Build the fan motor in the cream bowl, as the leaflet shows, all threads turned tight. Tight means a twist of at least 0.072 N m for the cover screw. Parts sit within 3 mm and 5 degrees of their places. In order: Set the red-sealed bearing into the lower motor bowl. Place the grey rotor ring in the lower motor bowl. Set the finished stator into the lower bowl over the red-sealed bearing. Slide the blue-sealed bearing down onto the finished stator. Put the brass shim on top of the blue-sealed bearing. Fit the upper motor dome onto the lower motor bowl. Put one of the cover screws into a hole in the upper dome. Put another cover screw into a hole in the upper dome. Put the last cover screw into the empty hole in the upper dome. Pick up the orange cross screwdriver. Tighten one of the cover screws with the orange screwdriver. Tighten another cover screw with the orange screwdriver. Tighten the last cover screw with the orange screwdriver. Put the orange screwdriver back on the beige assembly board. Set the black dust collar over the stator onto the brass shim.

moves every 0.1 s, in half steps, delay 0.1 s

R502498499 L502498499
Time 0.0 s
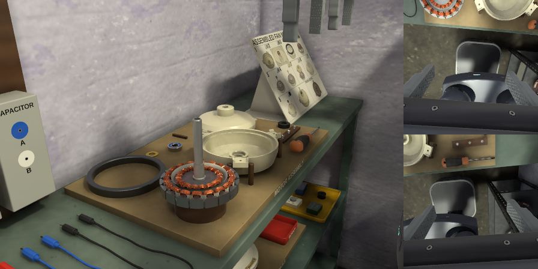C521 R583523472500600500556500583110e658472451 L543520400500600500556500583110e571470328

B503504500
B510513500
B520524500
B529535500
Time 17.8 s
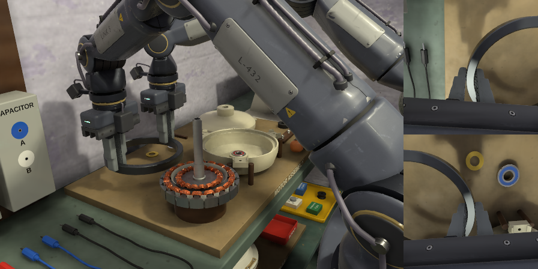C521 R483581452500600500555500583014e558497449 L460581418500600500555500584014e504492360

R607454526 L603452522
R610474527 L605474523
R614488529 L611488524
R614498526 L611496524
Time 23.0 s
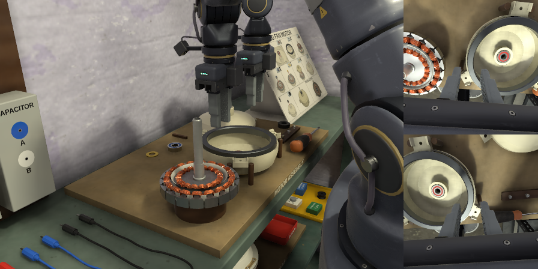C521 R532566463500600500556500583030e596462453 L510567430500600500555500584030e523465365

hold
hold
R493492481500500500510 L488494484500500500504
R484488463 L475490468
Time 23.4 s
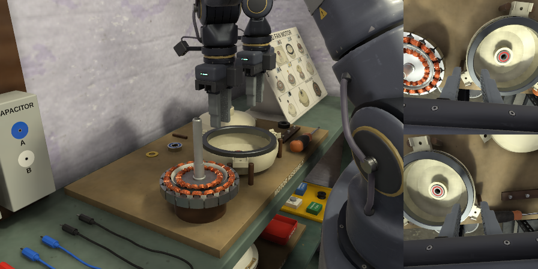C521 R532566463500600500556500583030e596462453 L510566429500600500555500583030e523465364

R471480441 L456484447
R462474422 L444480431
R454470409 L436478417
R452470405 L436476412
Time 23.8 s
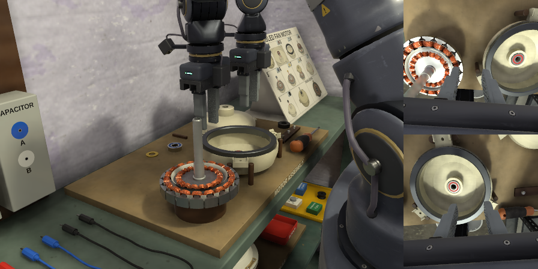C521 R525562450500600500556500583040e591461449 L499563418500600500555500584034e519462353

R451470403 L439476410
R450470402 L442474407
R451470403 L449474403
R451470403 L452474401
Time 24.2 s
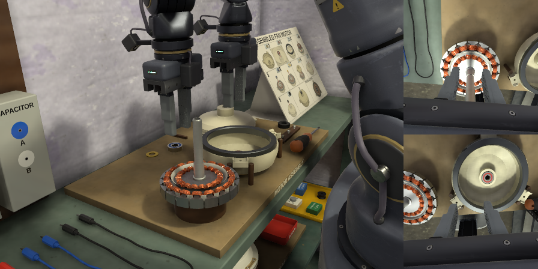C521 R515556430500600500556499583040e582461443 L486558398501600500555499583034e519458337

R453470402 L458476399
R452474405 L462476397
R455478410 L467476394
R462486422 L471474397
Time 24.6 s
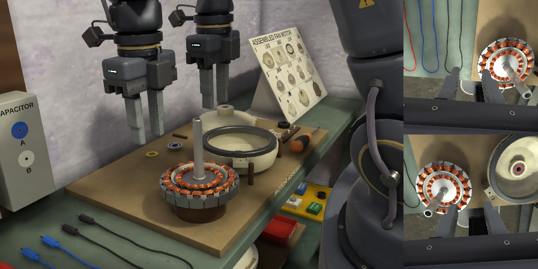C521 R504550409501600500556499583040e571463434 L477553377501600501555499583034e522456323

R473490442 L479476404498502501500
R483494462 L483480415
R492496482e487508498 L488484435
L494490457
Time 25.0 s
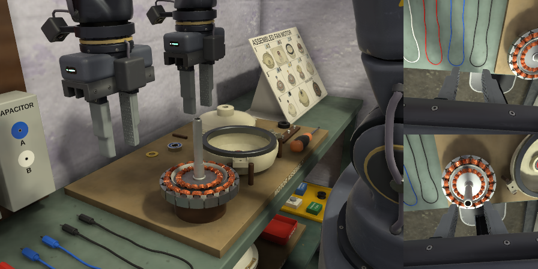C521 R498548398501600500556499583040e565465430 L472549357500600500556500583034e528455313

L499494482
L501496495
hold
hold
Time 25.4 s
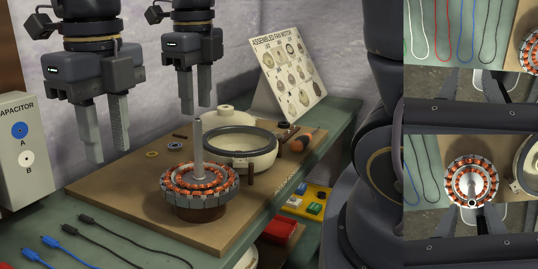C521 R498549398500600500556500583040e565465430 L471548353500600500556500583034e529455312

hold
hold
R504500502 L504498502
R505500504 L505498504
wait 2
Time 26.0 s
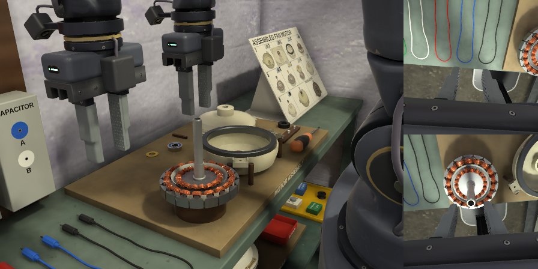C521 R498549398500600500556500583040e566465431 L471548353500600500556500583034e529455312

hold
R503516501
R503536501
R503556501499500503500
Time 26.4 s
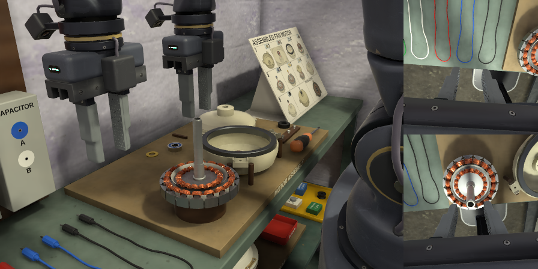C521 R498552398500600500556500583040e564466431 L471548353500600500556500583034e529455312

R502562499
R503554501
R503536501500500500460
R503522501
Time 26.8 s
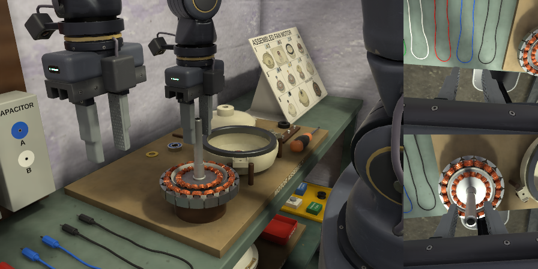C521 R498564398500600500555500583040e561469430 L471548353500600500556500583034e529455312

hold
R503502501
hold
hold
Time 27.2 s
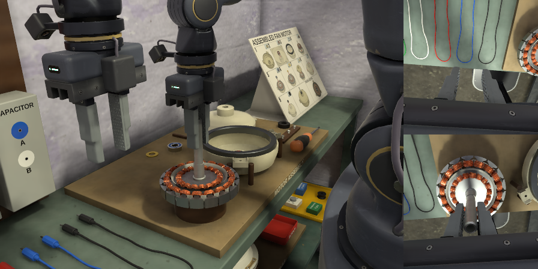C521 R498565398499600500555500583017e560469430 L471548353500600500556500583034e529455312

R503498501
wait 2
R503484501
R503468501
R502442499
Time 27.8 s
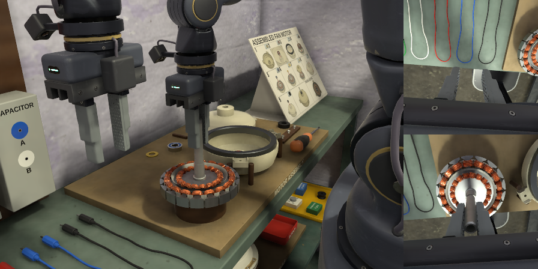C521 R498564398500600500555500583016e561469430 L471548354500600500556500583034e529455312

R503426501
R508422509
R514434524
R523450544
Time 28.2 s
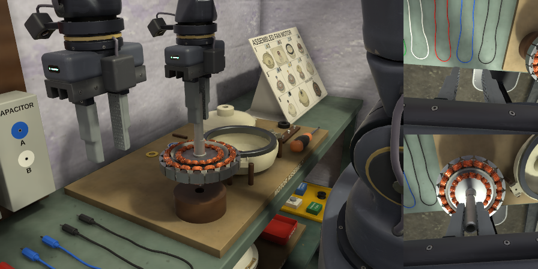C521 R500551401500600500555500583016e567465432 L471548353500600500556500583034e529455312

R531464563
R539466579
R543464586
R545470587
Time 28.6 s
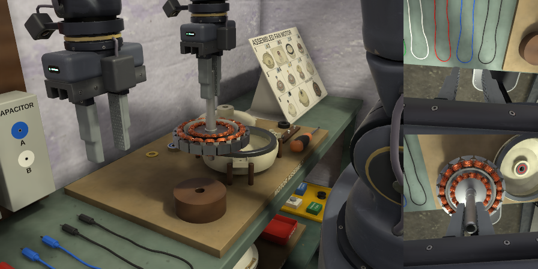C521 R507545416500600500555500583016e578461438 L471548354500600500556500583034e529455312

R544480585
R544488588
R541492587
R539496579
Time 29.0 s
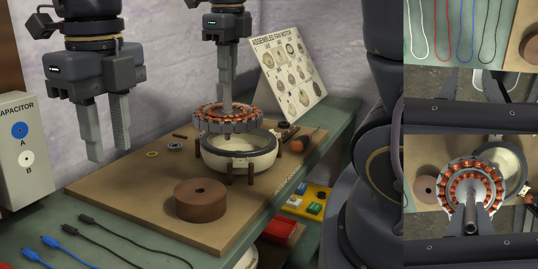C521 R516544435499600500555501583016e590459444 L471548354500600500556500583034e529455312

R535500565
R525510543
R515522526e501508518
R507524512e493508516 L502500499
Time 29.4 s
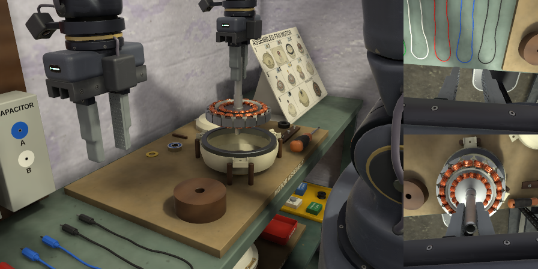C521 R521548446499600500555500583016e594459447 L471548354500600500556500583034e529455312

R505518504
R502504499
hold
hold
